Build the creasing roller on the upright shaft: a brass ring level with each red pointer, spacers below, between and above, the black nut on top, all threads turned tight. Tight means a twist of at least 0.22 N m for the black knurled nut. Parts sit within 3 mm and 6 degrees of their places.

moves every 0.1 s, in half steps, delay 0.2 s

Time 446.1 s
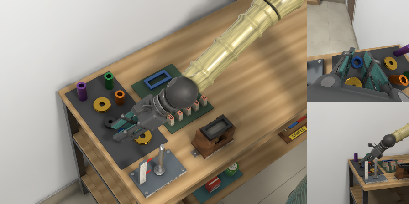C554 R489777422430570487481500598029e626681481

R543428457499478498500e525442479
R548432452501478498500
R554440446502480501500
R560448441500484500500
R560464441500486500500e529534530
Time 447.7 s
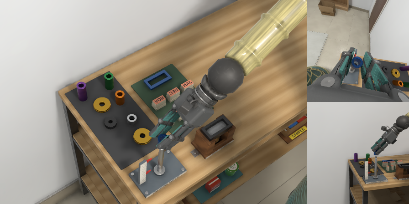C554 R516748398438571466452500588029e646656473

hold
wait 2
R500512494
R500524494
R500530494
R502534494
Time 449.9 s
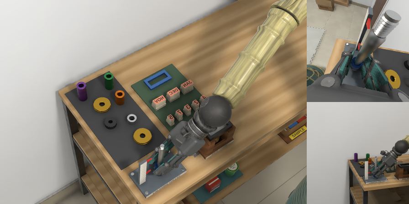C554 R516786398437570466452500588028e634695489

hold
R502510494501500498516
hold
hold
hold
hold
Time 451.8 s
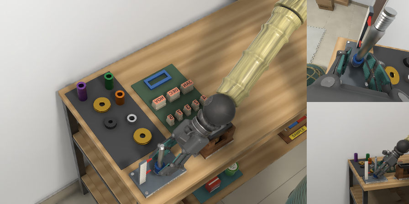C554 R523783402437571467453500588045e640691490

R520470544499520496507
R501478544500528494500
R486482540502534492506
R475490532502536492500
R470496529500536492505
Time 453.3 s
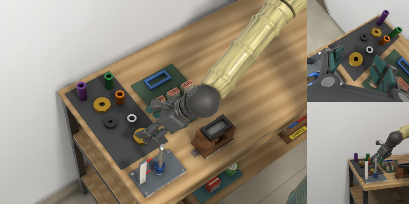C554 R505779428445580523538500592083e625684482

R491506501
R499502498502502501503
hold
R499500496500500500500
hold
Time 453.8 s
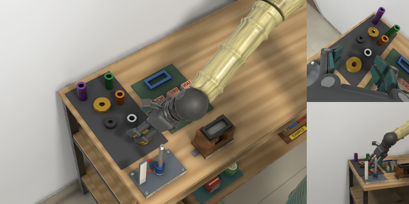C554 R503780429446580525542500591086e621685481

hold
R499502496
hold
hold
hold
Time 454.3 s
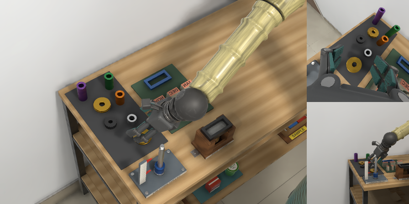C554 R503780429446580525542500591086e621685481

hold
R499500498
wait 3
R499514498500500500491
R497528497500500500487
R497542497
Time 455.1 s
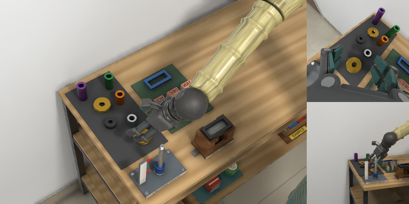C554 R502782429446580525542500591078e621685481

R497546497
R499540498
R501528496
R501516496
hold
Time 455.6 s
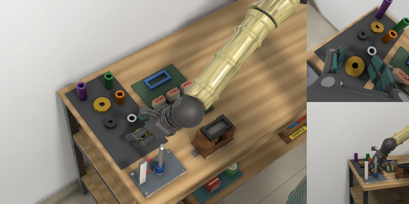C554 R502791430446580525542500591073e618692482

hold
hold
R501500496501500498460
R499500496501500498460
R499500496500500500460
hold
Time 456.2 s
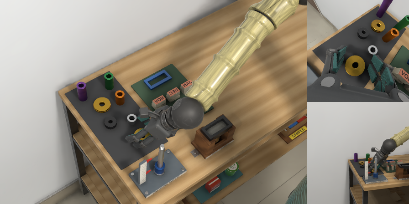C554 R502791430446581525542500591073e617692482

R501502496
R501502496500500500460
R499502496500500500490
R499502496500500500490
R501496496500498500490
R501484496500496500500
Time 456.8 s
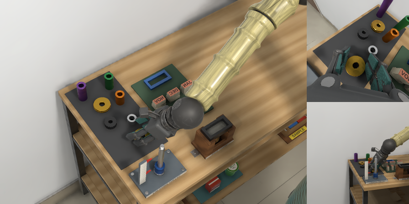C554 R502791430446580525542500591054e618692482

R502464494500490500500
R501440490500480500500
R504428487500472500500
R507426483500468500500
R506430479500466500500e538480505
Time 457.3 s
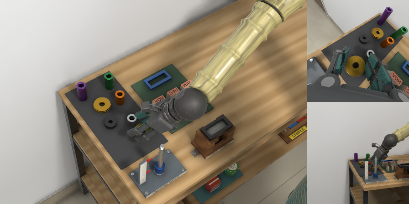C554 R502779428443580517528500596054e625684482

R508436475501466498500e534488506
R511440470501466498500e529492507
R512442466500466500500e527494506
R517444459500464500500
R521446452500464500500
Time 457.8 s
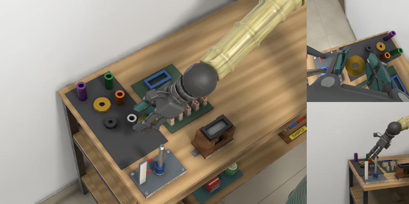C554 R505761422441580498496500600054e636673481

R523450446500466500500
R525454439500464500500
R526468430498466499500
R523488425498470499500
R516502434500476500500
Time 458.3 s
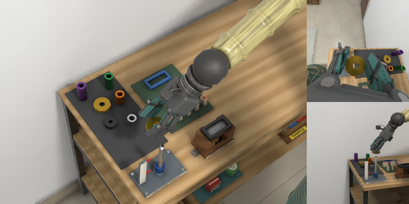C554 R512748406445580477461500592054e642670481

R511508451500484500500
R507506471
hold
hold
hold
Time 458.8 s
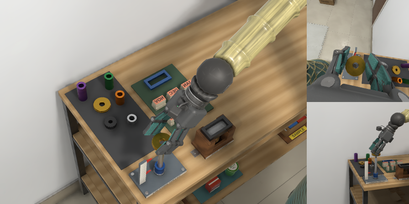C554 R514749397447580472452500588054e639671481

R499510496
R500520494501498498500
R500526494
R499530496
R499534496
R501538496
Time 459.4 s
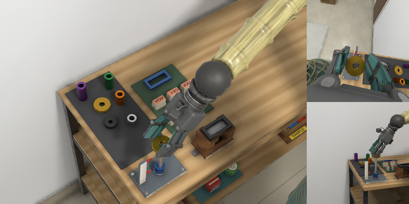C554 R514754397448581471452500587054e637674482

R501550496
R499562496e476566522
R499570496e475570521
R500568494e477566520
R502556494e482560518
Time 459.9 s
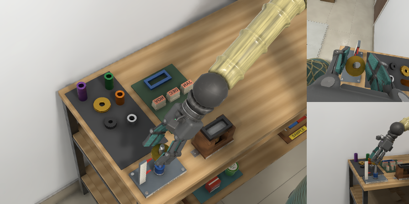C554 R514769397448580471452500587054e632681484

R501542496
R501532496
R502524494
hold
hold
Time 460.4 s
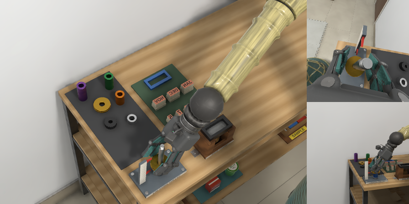C554 R514780397448580471452500588054e629689485

R501508496500500500515
hold
hold
hold
hold
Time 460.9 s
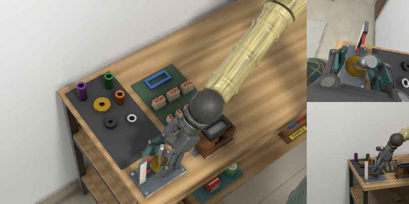C554 R514781397448580471452500588069e629689486

hold
hold
R510498501
R522492509
R539482522
R549474538
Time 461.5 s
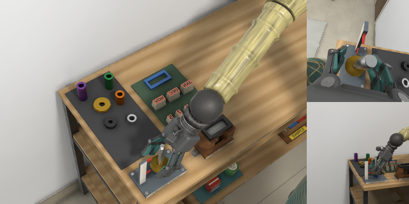C554 R515780398448580471452500588069e632688486

R538470560501506498500
R518472577501510498497
R494478586502512501500
R476484591502514501500
R458488590501516498500e506538514
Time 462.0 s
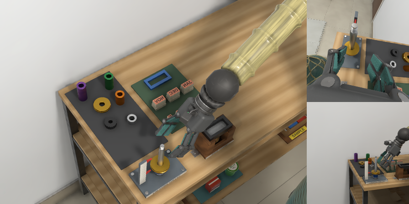C554 R524772415446580474456500590067e652684490

R444490581501518498500e484538512
R435492576502520501500
R428494572502520501497
R426496569502520501500
R426496569502520501500
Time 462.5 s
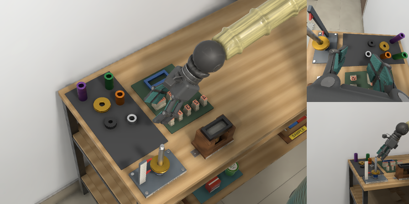C554 R511769440443580483471500596064e651686490

R428496570502520501500
R430492571502520501500
R430492571501518502500
R429494568501516502497
R433496563502514501500
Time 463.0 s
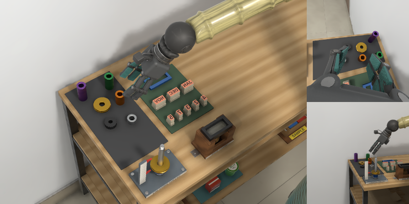C554 R491767461441581493489500599063e639687488

R439496557502512501500
R457498537502508501500
R475498521502506501500
R488498507
hold
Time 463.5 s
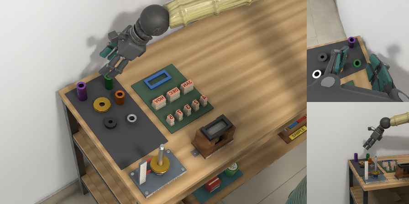C554 R475766477441581499499501600060e629689486

hold
hold
R501512496500500500495
R501528498500500500488
R501548498
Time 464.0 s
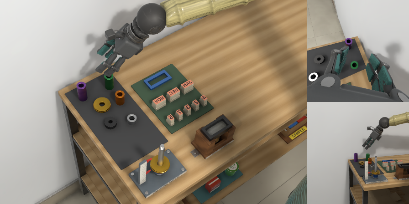C554 R474766477441580500500500600060e629690486

R501562498
R501562496
R501552496
R501540496
R501526496
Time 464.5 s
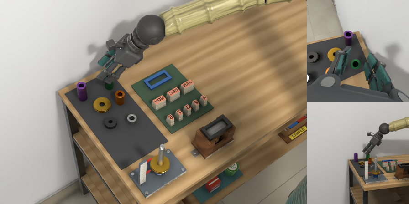C554 R475782478441580499499500600048e627696487

R501512496
hold
hold
hold
R499500496502500501460
R499500496502500501460
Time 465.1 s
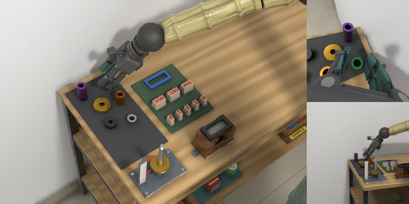C554 R475785478441580499500500600048e626698487

R501500496500500500460
R501500496500500500490
R501498496500500500490
R500488494500500500490
R502474492500498500500
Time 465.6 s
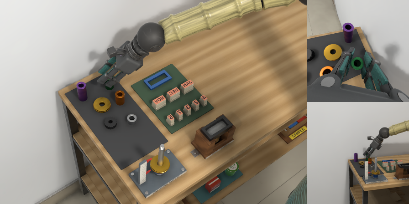C554 R475785478440580499499500600029e626698488

R508452480502496501500
R517436465502494501500
R525432445500488500500
R534438429500484500500
R539448420501484498500
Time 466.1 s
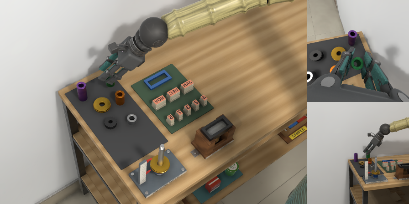C554 R477774473440580497495500600029e631691487

R539456414501484498500
R540462410500484500500
R542464412500484500500
R542464410499482498500
R542464410499482498500
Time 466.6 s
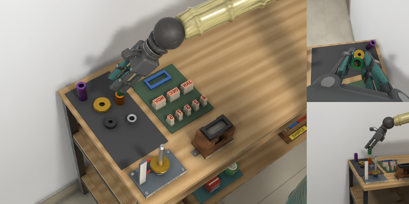C554 R489759448441580488479499598029e638683486

R540464410500484500500
R541464408500484500500
R540464410500484500500
R542464410500484500500
R545468409499486498500
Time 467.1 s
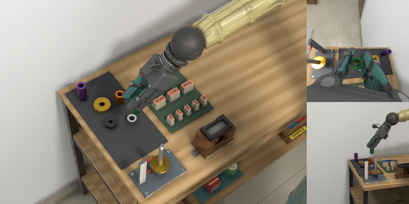C554 R501749425444580479464499593029e642676484

R545472409499486498500
R543482415500488500500
R540490424500490500500
R530496444
R517500465500496500500
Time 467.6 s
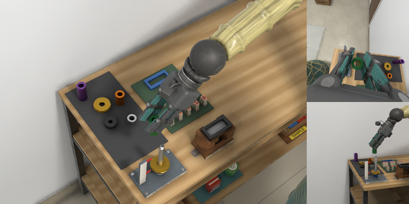C554 R512743404447580473454500589029e643668480

R508502481
hold
hold
hold
hold
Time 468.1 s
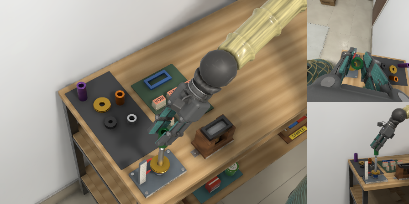C554 R515743398448580471452500588029e642667480

R499508496
R499518496
R499526496
R499528496
R500530494
R500534494e481552521
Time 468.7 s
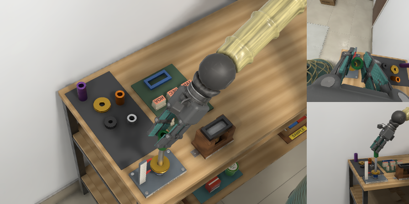C554 R515748398448580471452500588029e641669480

R499546496e478560525
R499558496
R499562496
R499560496
R501550496
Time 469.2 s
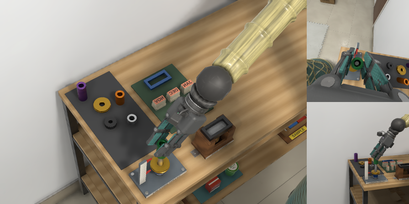C554 R515762398447580471452500588029e636675482

R501540496
R499530496
R499522496
hold
hold
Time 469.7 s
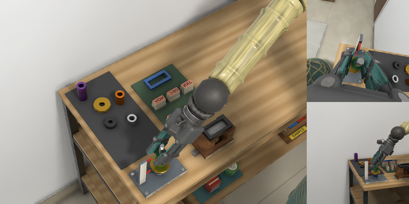C554 R515771398447580471452500588029e633680483

hold
R499506496500500500515
hold
hold
hold
R502500494
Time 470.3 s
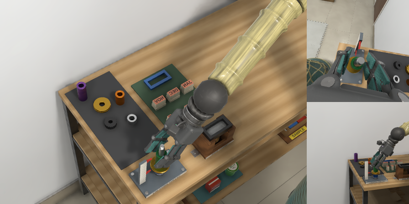C554 R515771398447580471452500588044e633680484

hold
hold
hold
R509494499
R520482504
R536464513
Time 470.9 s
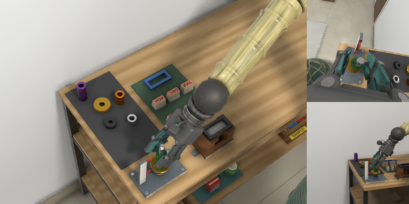C554 R515771398447580471452500588044e634680484

R545448522
R545440531
R536444540501502498506
R506460562501508498500
R472478579500516500508
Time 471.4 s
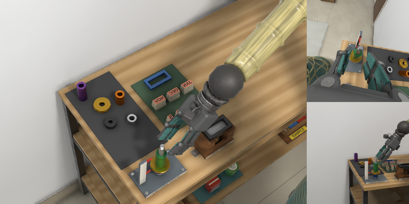C554 R526758405447580471452500588044e653674486

R447496584501522498500e490544518
R432510579501524498506
R420524570502524499500
R414536563502526499505
R410546556502528501500
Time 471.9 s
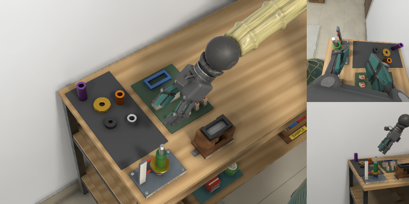C554 R516754428444580480468501595062e652676486

R410550548502528501506
R411552546502528501500
R413550544502528501505
R419548546502526501500
R425544546501524502505
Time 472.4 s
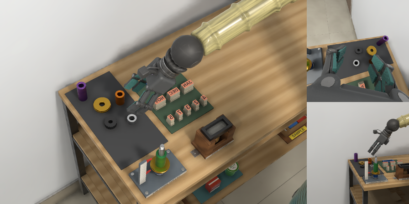C554 R490768445441581496495501600078e631679483

R437538543501520502500
R442534539501516502500
R451528525502512501500
R467522511
R487508502
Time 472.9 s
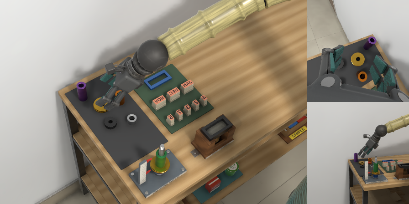C554 R471779457442581506512501599083e616686479

hold
hold
hold
R497514495500502500493
R495528494500502500490
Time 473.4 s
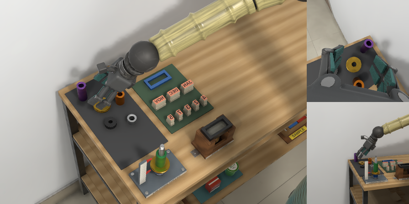C554 R470780458441581507512500599083e615686479

R495542494
R497546495e472572510
R499538496e474566509
R501528496
R500512494
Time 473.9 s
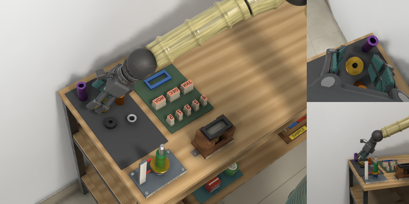C554 R469789458442581507513500599074e612693479

R502506494
hold
hold
R501500496500500500460
R501500496500500500460
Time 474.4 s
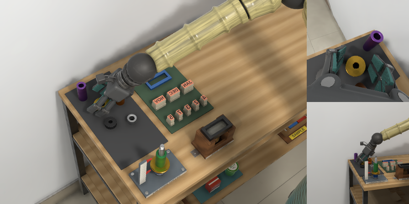C554 R469791458441581507513500599074e611693480

R501502496502500501460
R501502496502500501490
R502500494500500500490
R502492492500500500490
R506478487500498500500
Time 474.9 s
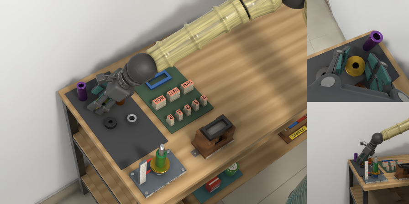C554 R469791458441581507513500599053e612693480

R518458474501496498500
R531444459501494498500
R540440445500494500500
R547440437500490500500
R550444434500480500500
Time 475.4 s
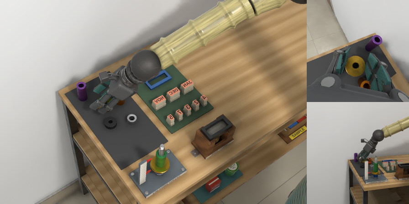C554 R473781452441581505509500600053e617685479

R551444430500472500500
R551446430501470498500
R551448428501470498500
R552448426500470500500
R552448426498472499500
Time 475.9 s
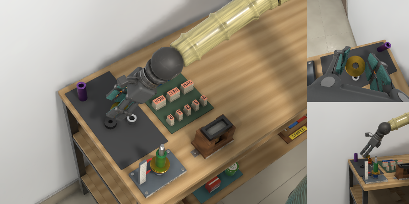C554 R488764432441581492485499599053e628676480

R551448428498474499500
R552450426500476500500
R555456423500478500500
R555466423501482498500
R552482426501484498500
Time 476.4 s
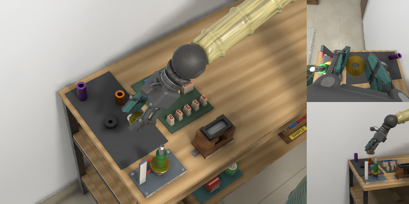C554 R501752414444580479464500593053e637671481

R546494432500486500500
R532500449498490499500
R520502469498494499500
R509504484
R502502492
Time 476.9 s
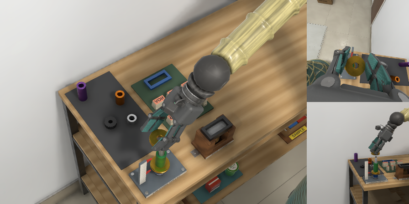C554 R513749398448581472453500588053e639668479

hold
hold
R499508496
R500518494
R500524494
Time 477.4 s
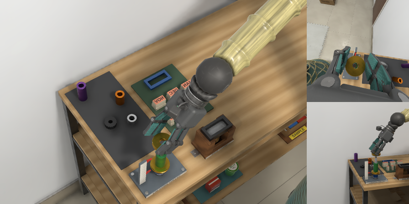C554 R514750397448580471452500588053e639669480

R501526496
R501528496
R500530494
R500530494
R499530496e485552521
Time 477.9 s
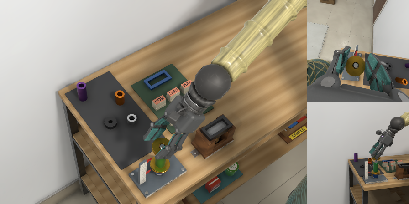C554 R514758397448580471452500588053e636671480

R501526496e487552521
R501520496e488546517
R500510494e491536514
R499506496502500499500e493536515
Re493536515
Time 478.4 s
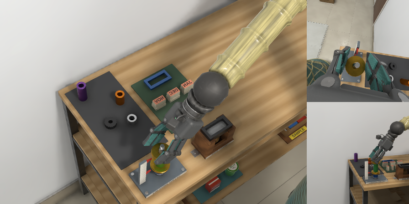C554 R514762397448580471452500588053e634674481

hold
R499508496502500501516
hold
R500504494
hold
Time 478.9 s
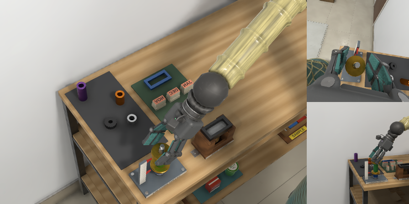C554 R514763397448581472452500588069e634675481

hold
hold
hold
R506492500
R515480507
R526468523
